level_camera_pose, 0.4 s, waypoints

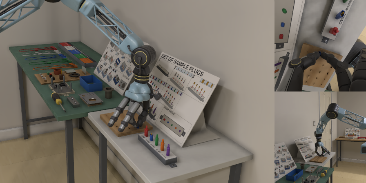R 23 633 1310, -5 100 -6, -70 -8 -71, 2, tips 0 -14 176, 30 124 158, 0 11 178, -30 123 159. Camera 676, 1 36 93, 100 -3 0
R506658577495600494430492429002t500500500i500500500m500500500r500500500

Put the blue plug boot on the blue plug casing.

R506653577495600494430492429000t500508497i500487510m500487494r500488510
